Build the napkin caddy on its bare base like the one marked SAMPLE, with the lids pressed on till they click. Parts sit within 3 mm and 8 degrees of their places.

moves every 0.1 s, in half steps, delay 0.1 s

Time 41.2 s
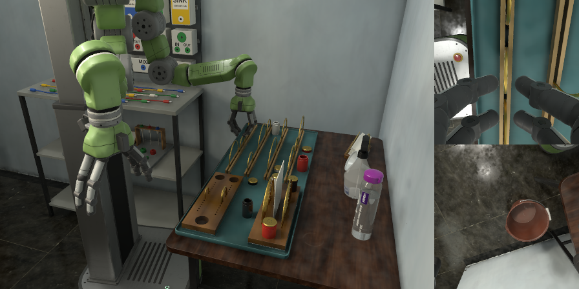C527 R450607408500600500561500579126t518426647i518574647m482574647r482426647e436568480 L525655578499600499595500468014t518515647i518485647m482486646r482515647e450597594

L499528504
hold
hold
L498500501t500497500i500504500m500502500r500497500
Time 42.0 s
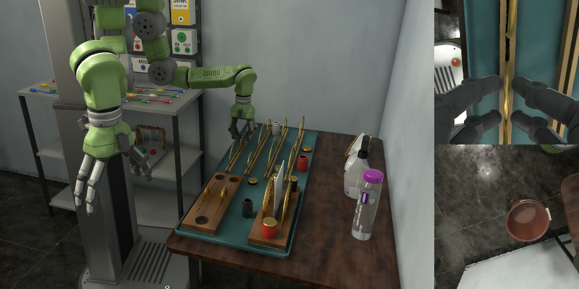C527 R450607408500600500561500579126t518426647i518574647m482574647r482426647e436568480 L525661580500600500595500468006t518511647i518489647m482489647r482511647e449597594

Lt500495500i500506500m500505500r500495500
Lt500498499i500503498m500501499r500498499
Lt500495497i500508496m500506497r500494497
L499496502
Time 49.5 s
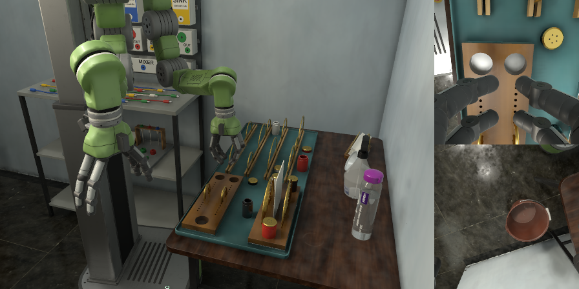C527 R450607408500600501561500579126t518426647i518574647m482574647r482426647e436567480 L511647515507600497595493468014t518515647i518485647m482485647r482515647e460594576

L557502582498500491500
L558508580498500493500
L556514579500500494500
L547520566500500494500
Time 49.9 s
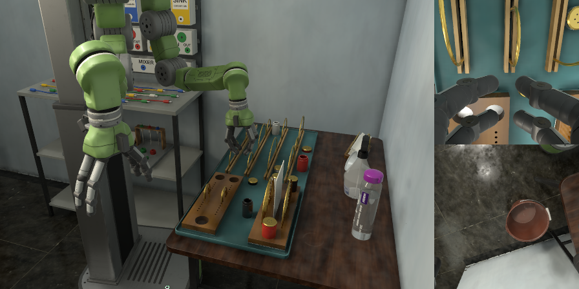C527 R450607408500600501561500579126t518426647i518574647m482574647r482426647e436567480 L524648532511599495594488468014t518515647i518485647m482485647r482515647e459595584

L530528546500500494500
L515534525
L505536510
L499528502
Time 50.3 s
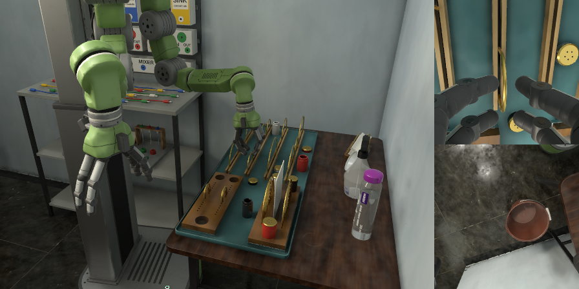C527 R450607408500600500561500579126t518426647i518574647m482574647r482426647e436567480 L530655541514599495594485468014t518515647i518485647m482485647r482515647e458596587

L498512501
hold
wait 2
Lt500493500i500507500m500507500r500493500
hold
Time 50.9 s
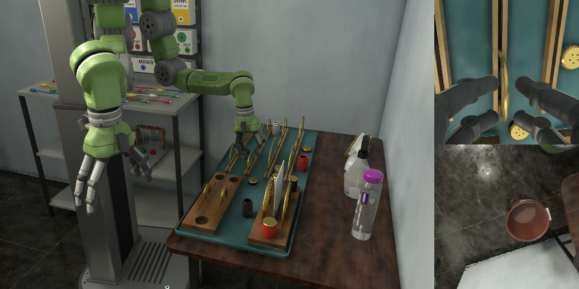C527 R450607408500600500561500579126t518426647i518574647m482574647r482426647e436567480 L530658541515599495594485468014t518515647i518485647m482485647r482515647e458596587

hold
hold
Li500502500m500502500
Lt500498499i500504500m500503499r500498499
Lt501497498i500505499m500504498r500497498
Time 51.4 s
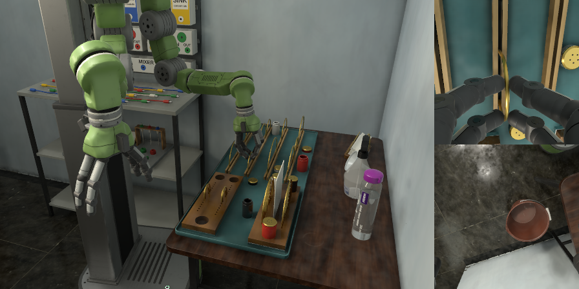C527 R450607408500600500561500579126t518426647i518574647m482574647r482426647e436567480 L530658541515599495594485468002t518509647i518491647m482491647r482509647e458596587

Lt501496497i500506498m500505498r500496498
Lt501496497i500506497m500506498r500496498
Lt500495498r500495498
hold
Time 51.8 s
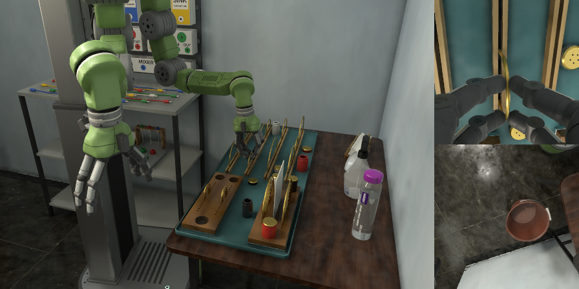C527 R450607408500600500561500579126t518426647i518574647m482574647r482426647e436567480 L530658541515599495594485468000t519509646i518492647m482492647r482509647e458596587

hold
L498480501
L499462498
L499458481
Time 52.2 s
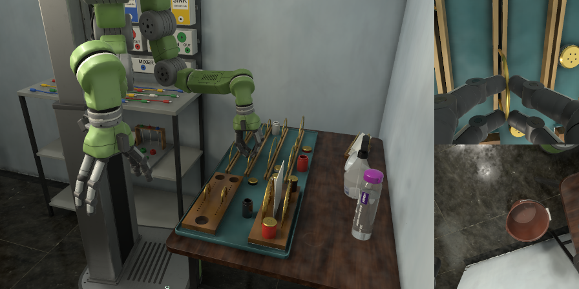C527 R450607408500600500561500579126t518426647i518574647m482574647r482426647e436567480 L530655541515599495594485468000t519508646i518492647m482492647r482509647e457596587

L497464460
L493468431
L487474409
L482480399
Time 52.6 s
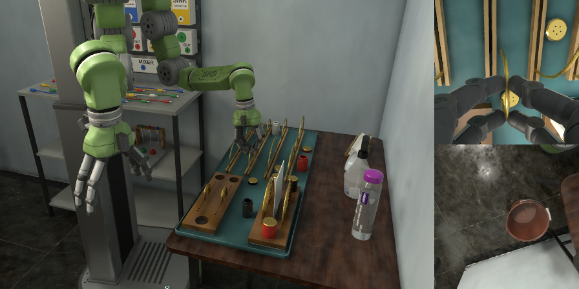C527 R450607408500600500561500579126t518426647i518574647m482574647r482426647e436567480 L530648529515599495594484468000t519508646i518492647m482492647r482509647e461595583

L476484397
L467486400
L459488405
L450492408
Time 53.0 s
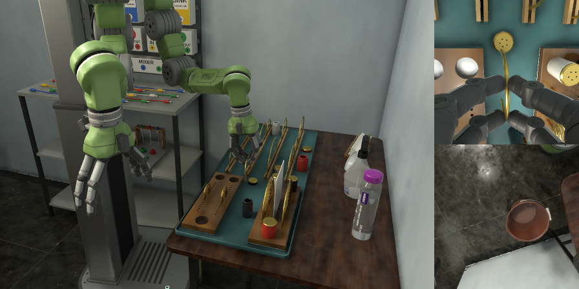C527 R450607408500600500561500579126t518426647i518574647m482574647r482426647e436567480 L524645506515599496594485468000t519508646i518492647m482492647r482509647e467591571

L445498413
L441508426
L444516442
L463526468
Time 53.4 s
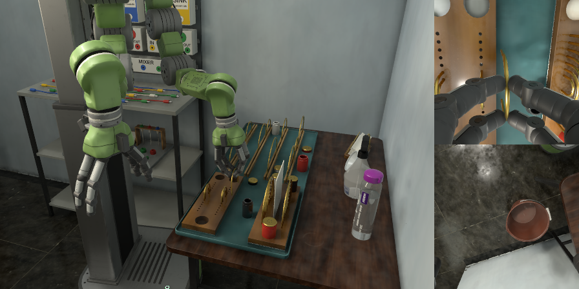C527 R450607408500600500561500579126t518426647i518574647m482574647r482426647e436567480 L512646488515599496594485468000t519508646i518492647m482492647r482509647e467587560

L484530489
L494520500
hold
hold
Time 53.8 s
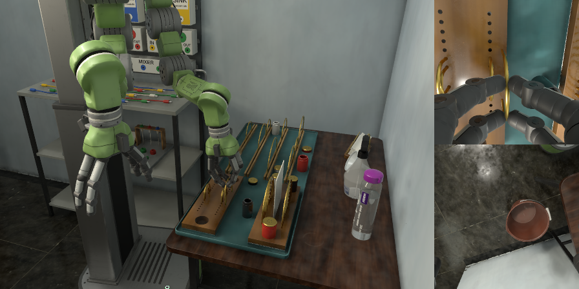C527 R450607408500600500561500579126t518426647i518574647m482574647r482426647e436567480 L509651485515599496594485468000t519508646i518492647m482492647r482509647e466587557

hold
L485500508498502499500
L475502515496504501500
L481500513
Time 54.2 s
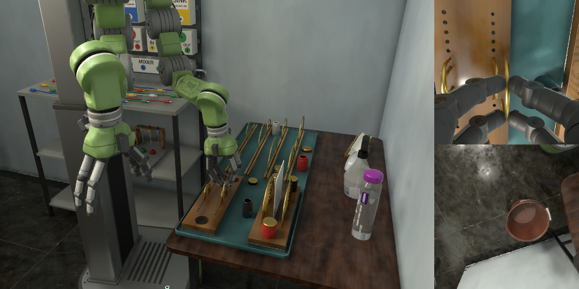C527 R450608408500600501561500579126t518426647i518574647m482574647r482426647e436567480 L507651486515599494593484467000t519508646i518492647m482492647r482509647e465587558

hold
hold
hold
L499500502
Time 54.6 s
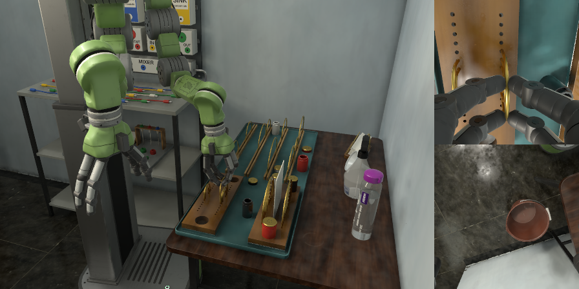C527 R450607408500600500561500579126t518426647i518574647m482574647r482426647e436567480 L505651487514599493593484467000t519508646i518492647m482492647r482509647e463589561

hold
L498502501
L496504499
L496504499
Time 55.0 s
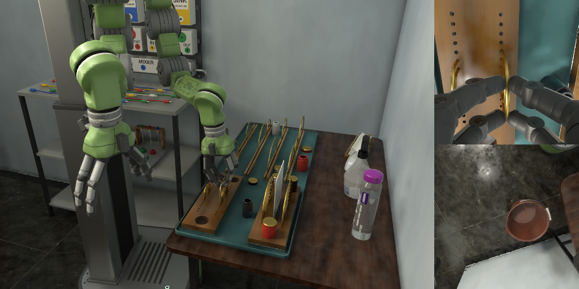C527 R450607408500600500561500579126t518426647i518574647m482574647r482426647e436567480 L505652486514599493593484467000t519508646i518492647m482492647r482509647e463589561

L498502499
L500502500
L499502502
hold
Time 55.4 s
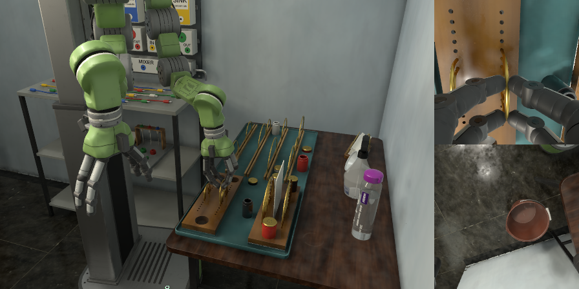C527 R450607408500600500561500579126t518426647i518574647m482574647r482426647e436567480 L505653486514599493593484467000t519508646i518492647m482492647r482509647e464589560

hold
hold
L499504502
L499510502
L500514500
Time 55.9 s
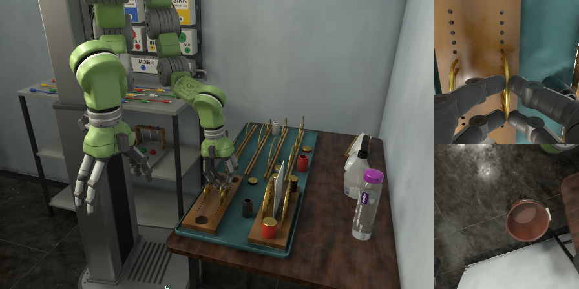C527 R450607408500600500561500579126t518426647i518574647m482574647r482426647e436567480 L505653486514599493593484467000t519508646i518492647m482492647r482509647e464589560

L502514501
L502508501
hold
hold
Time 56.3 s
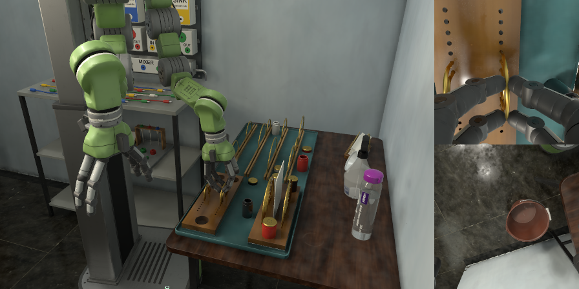C527 R450607408500600500561500579126t518426647i518574647m482574647r482426647e436567480 L506656486514599493593484467000t519508646i518492647m482492647r482509647e464588560

Lt500506500i500494500m500492500r500506500
Lt500511500i500492500m500493499r500508500
Lt500513499i500493499m500493499r500507499
Lt500505500i500495500m500495500r500505500
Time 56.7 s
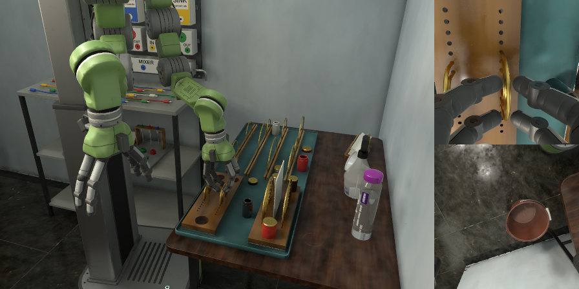C527 R450607408500600500561500579126t518426647i518574647m482574647r482426647e436567480 L506656486514599493593484467012t519515646i518487647m482487646r482513646e464588560

Lt500498500i500499500m500498500r500501500
Lm500500501r500499501
Lt500496501
Li500501500
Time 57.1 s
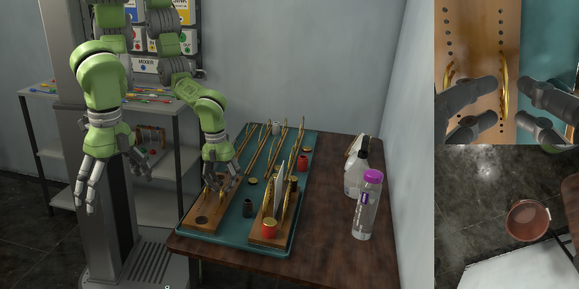C527 R450607408500600500561500579126t518426647i518574647m482574647r482426647e436567480 L506656486514599493593484467015t519516646i518485646m482484646r482516647e464588560

Lm500501500
hold
hold
L499478502t499501500
L500460506
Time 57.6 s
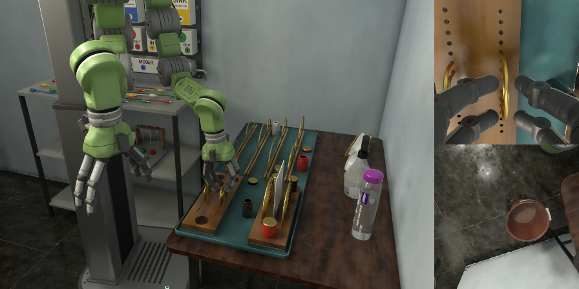C527 R450607408500600500561500579126t518426647i518574647m482574647r482426647e436567480 L506656486514599493593485467013t519514647i518485646m482485647r482515647e464588560

L508458523
L516464544
L524470568502500501500
L533472587
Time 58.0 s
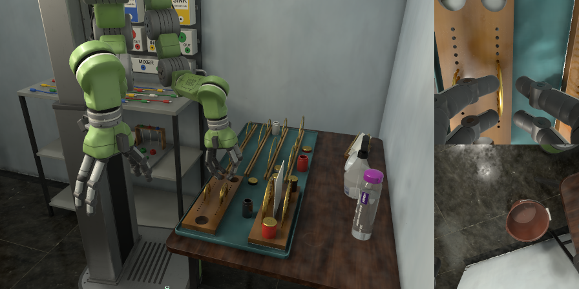C527 R450607408500600501561500579126t518426647i518574647m482574647r482426647e436567480 L508647492514599493593484467014t518515647i518485646m482485647r482515647e463590564

L536476596
L536480598
L536484598
L537486599502498499500
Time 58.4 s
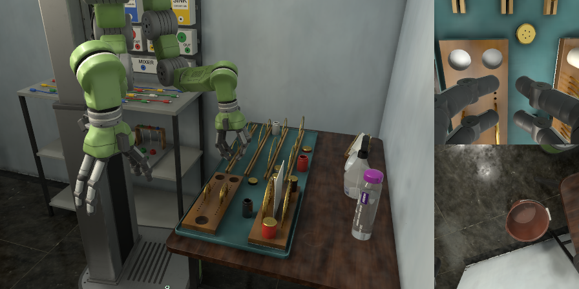C527 R450607408500600501561500579126t518426647i518574647m482574647r482426647e436567480 L516642513514599493593484467014t518515647i518485646m482485647r482515647e461593576

L537488599
L537490601
L539492601
L537494601e491508524
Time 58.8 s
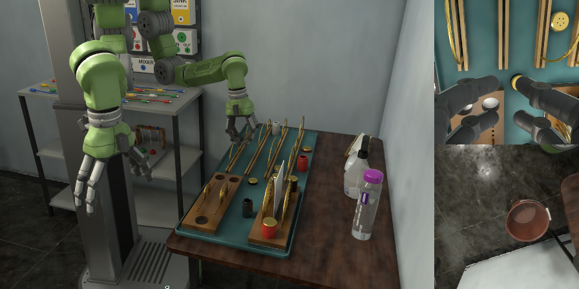C527 R450607408500600501561500579126t518426647i518574647m482574647r482426647e436567480 L524639534514599493593484467014t518515647i518485646m482485647r482515647e458595585

L537494599e492506519
L539496599e495502515
L537498601e499500512
L537500601e503500509
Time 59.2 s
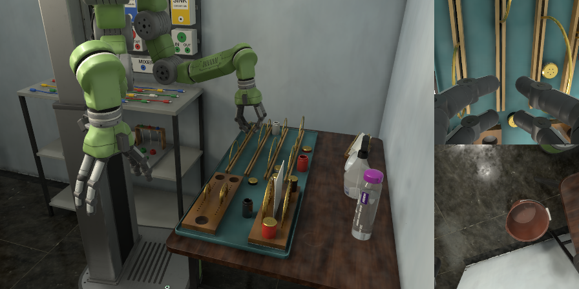C527 R450607408500600501561500579126t518426647i518574647m482574647r482426647e436567480 L533638556514599493593484467014t518515647i518485646m482485647r482515647e456596590

L539502601e510498509
L539504601e514498508
L537508599502498499500e521498508
L537512599e524498509
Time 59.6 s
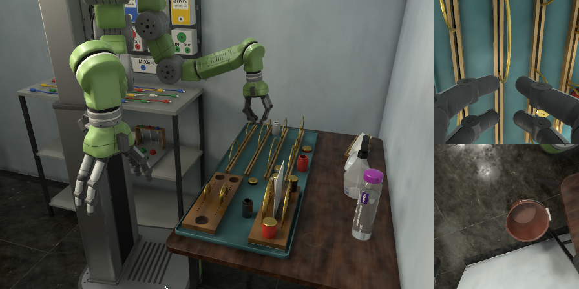C527 R450607408500600501561500579126t518426647i518574647m482574647r482426647e436567480 L541639578514599493593484468014t518515647i518485646m482485647r482515647e458595592

L537514601e530496513
L537518599e533496516
L536524596e536494519
L533534591e536494521
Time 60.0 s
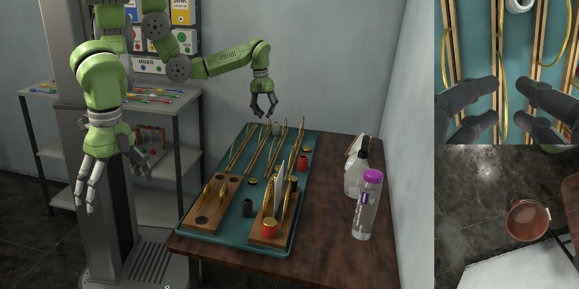C527 R450607408500600500561500579126t518426647i518574647m482574647r482426647e436567480 L549643599514599494594484468014t518515647i518485646m482485647r482515647e464595595

L530546582e532494520
L526556568e528496519
L517554542
L506544521
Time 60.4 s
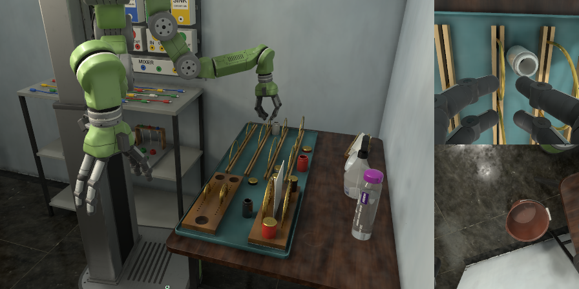C527 R450607408500600500561500579126t518426647i518574647m482574647r482426647e436568480 L555653615514599494594485468014t518515647i518485646m482485647r482515647e471593600

L500524506
hold
hold
L498500499
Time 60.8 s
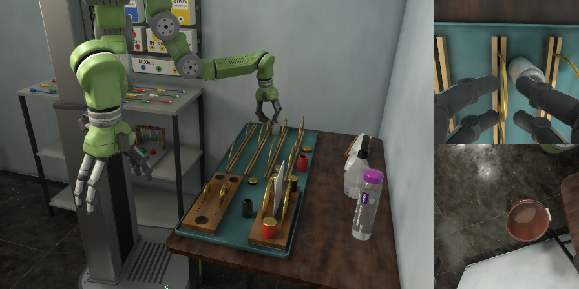C527 R450607408500600500561500579126t518426647i518574647m482574647r482426647e436568480 L556658617515599494593484468014t518515647i518485646m482485647r482515647e473593601

Lt500493500i500507500m500507500r500493500
hold
hold
hold
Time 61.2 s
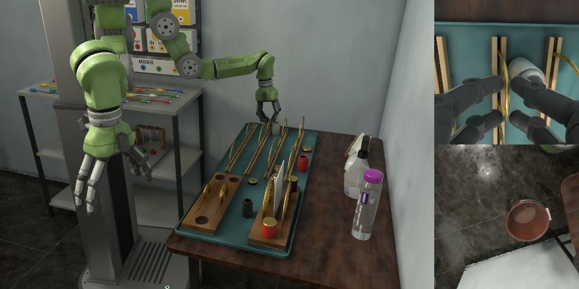C527 R450607408500600500561500579126t518426647i518574647m482574647r482426647e436568480 L556658617515599495593484468003t518509647i518490647m482490647r482510647e472593601

Lt501498499i500502500
Lt501497499i500503500m500503499r500497499
Lt501496498i500504499m500504498r500496498
Lt501496498i500505499m500505498
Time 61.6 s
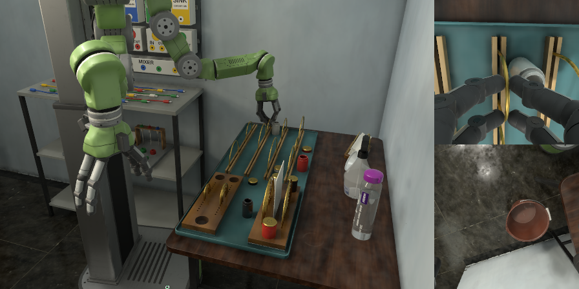C527 R450607408500600500561500579126t518426647i518574647m482574647r482426647e436568480 L556658617515599495593484468001t519508647i518491647m482491647r482508647e472593601

Li500506498r500495497
Lt500496498i500506497m500506497
hold
hold
L498476499
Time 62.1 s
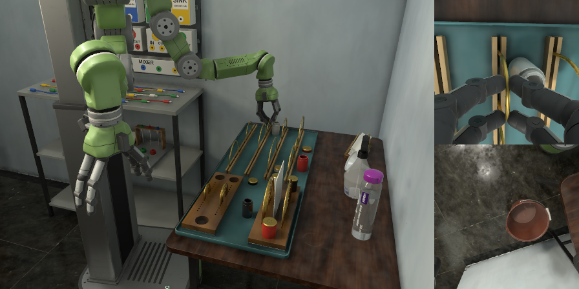C527 R450607408500600500561500579126t518426647i518574647m482574647r482426647e436568480 L556658617515599495593484468000t519508646i518492647m482492646r482508646e472593601

L498450501
L499424502
L499408498
L495406482
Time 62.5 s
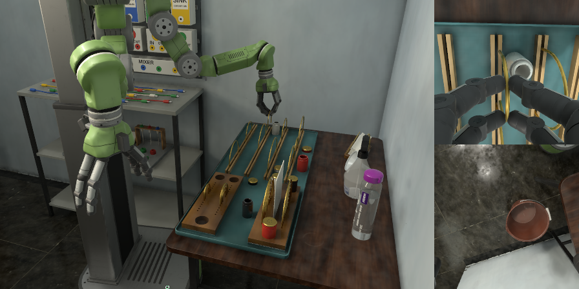C527 R450607408500600500561500579126t518426647i518574647m482574647r482426647e436568480 L556646617515599495593484468000t519508646i518492647m482492646r482509646e472593601

L490416464
L481436436
L476454412
L471470402
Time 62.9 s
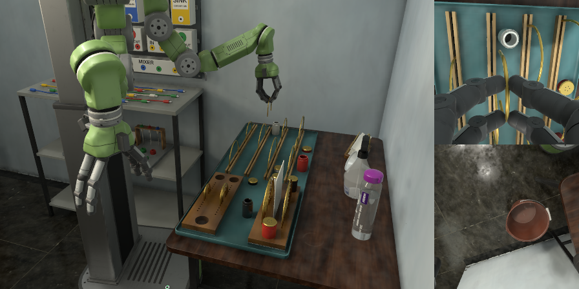C527 R450607408500600500561500579126t518426647i518574647m482574647r482426647e436568480 L553629606515599495593484468000t519508646i518492647m482492646r482509646e472591598

L467480399
L464490397
L463494399
L461500401
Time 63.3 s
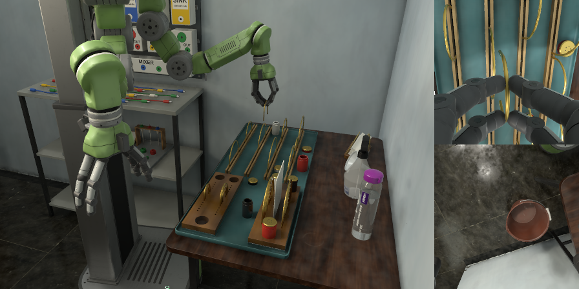C527 R450607408500600500561500579126t518426647i518574647m482574647r482426647e436568480 L546626583515599495593484468000t519508646i518492647m482492646r482509646e466592593

L460504403
L460506403
L458508404
L456510403
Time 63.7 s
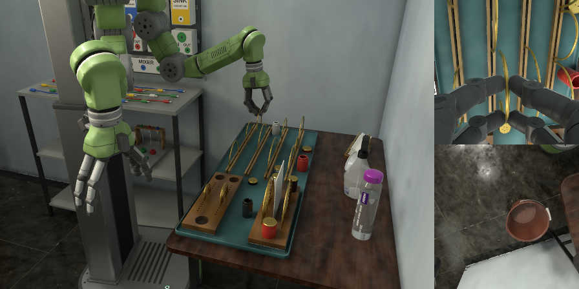C527 R450607408500600500561500579126t518426647i518574647m482574647r482426647e436568480 L538627562515599495593484468000t519508646i518492647m482492646r482509646e462593589

L453512405
L451514406
L450516408
L448518407
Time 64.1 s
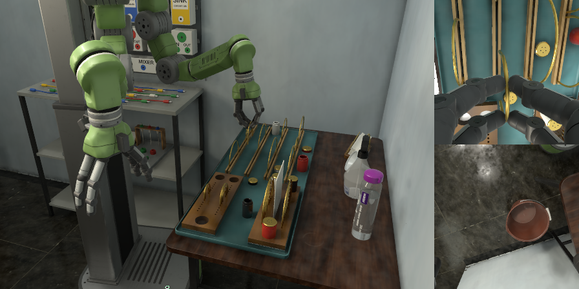C527 R450607408500600500561500579126t518426647i518574647m482574647r482426647e436568480 L528630540515599496593484468000t519508646i518492647m482492646r482509646e460594586

L448518409
L445520411
L445522413
L444524415
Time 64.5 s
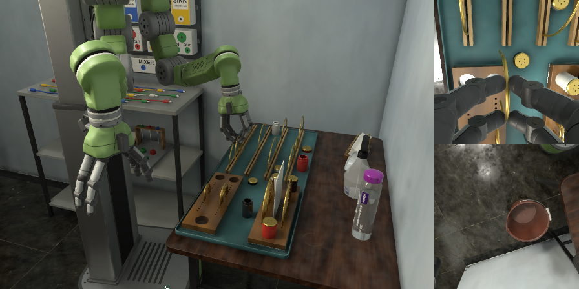C527 R450607408500600500561500579126t518426647i518574647m482574647r482426647e436568480 L516634520515599496593484468000t519508646i518492647m482492646r482509646e460594581

L444526415
L441528416
L440530420
L446534428
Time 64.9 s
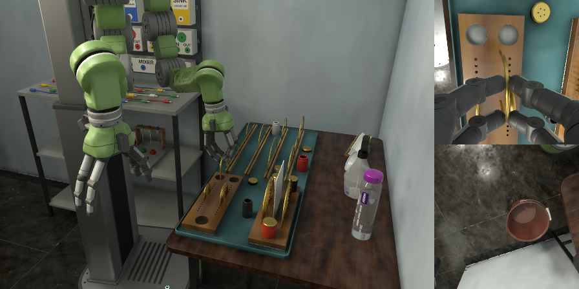C527 R450607408500600500561500579126t518426647i518574647m482574647r482426647e436568480 L504641501515599496593484468000t519508646i518492647m482492646r482509646e460593572

L455536441
L471536464
L486534483
L497520497
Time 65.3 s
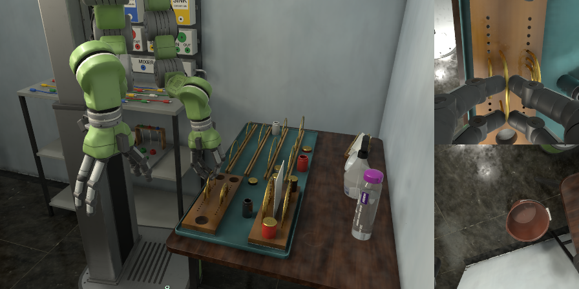C527 R450608408500600500561500579126t518426647i518574647m482574647r482426647e436568480 L496649490515599496593484468000t519508646i518492647m482492646r482509646e459591565

L499506502
hold
hold
L487500509
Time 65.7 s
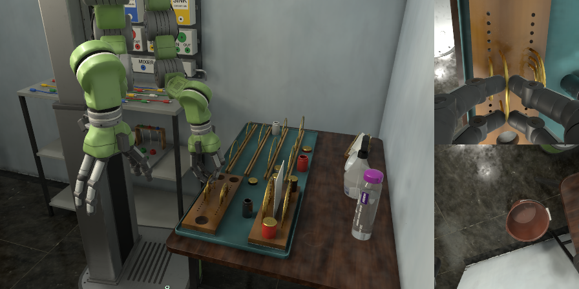C527 R450607408500600500561500579126t518426647i518574647m482574647r482426647e436568480 L496650489515599495593484468000t519508646i518492647m482492646r482509646e459592565

L478502517500502500500
L483502514
hold
L498500501
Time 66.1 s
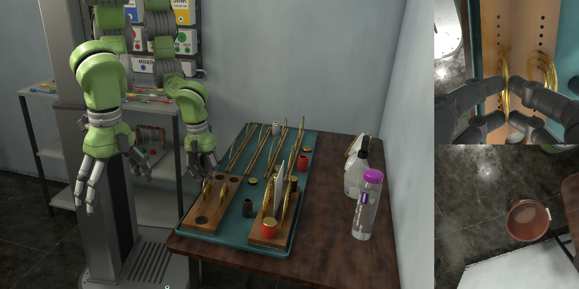C527 R450607408500600500561500579126t518426647i518574647m482574647r482426647e436568480 L493651491515599495593484467000t519508646i518492647m482492646r482509646e457593567

hold
hold
L498502499
L498504499
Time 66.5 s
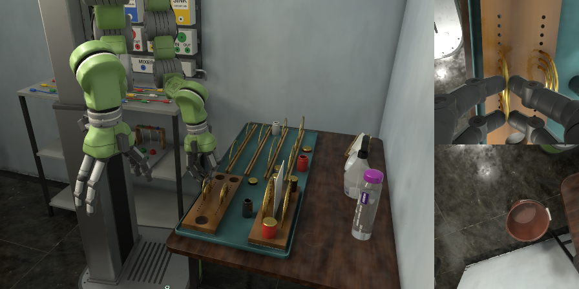C527 R450607408500600501561500579126t518426647i518574647m482574647r482426647e436568480 L493651491515599495593484467000t519508646i518492647m482492646r482509646e457593567

L498504499
L498504499
L498504499
hold
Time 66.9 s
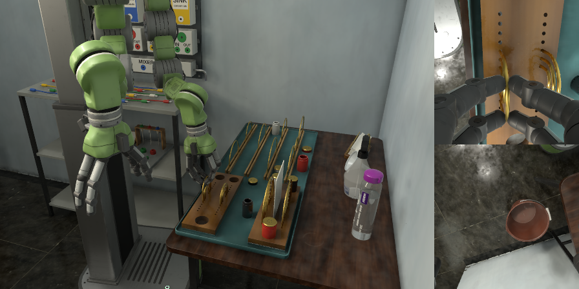C527 R450607408500600500561500579126t518426647i518574647m482574647r482426647e436568480 L492652490515599495593485467000t519508646i518492647m482492646r482509646e457592566

L499500502
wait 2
L499504502
L499510502
L499514502
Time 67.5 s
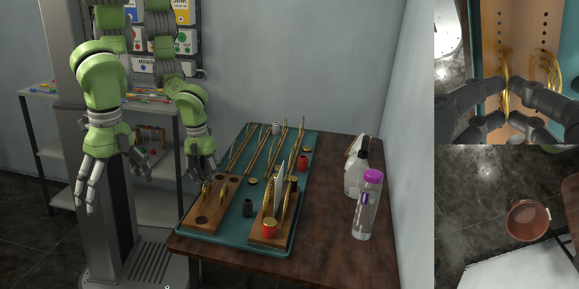C527 R450607408500600500561500579126t518426647i518574647m482574647r482426647e436568480 L493653490515599495593485467000t519508646i518492647m482492646r482509646e458592566

L499514502
hold
hold
hold
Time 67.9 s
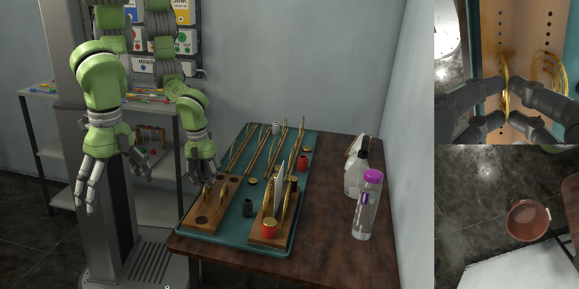C527 R450607408500600500561500579126t518426647i518574647m482574647r482426647e436568480 L493656490515599495593485467000t519508646i518492647m482492646r482509646e458593566

Lt500508500i500492500m500493499r500508500
Lt500513500i500493499r500507499
L499500502t500513499i500493499m500493499r500507499
Lt500504500i500496500m500494501r500504500
